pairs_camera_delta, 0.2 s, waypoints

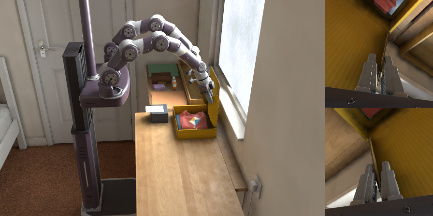R 280 -46 1940, 37 81 46, 36 -58 73, 13. L 263 -160 2126, 37 76 54, -48 -34 81, 13. Base. Camera 1209, 0 -86 -51

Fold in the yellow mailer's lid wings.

R: position x=+0 y=+0 z=+1 rotation rx=+0.0 ry=+0.0 rz=+0.1 grip=+19 | L: position x=+0 y=+1 z=-1 rotation rx=+0.0 ry=-0.5 rz=-0.2 grip=+19 | base forward=+0 left=+0 turn_left=+0.0
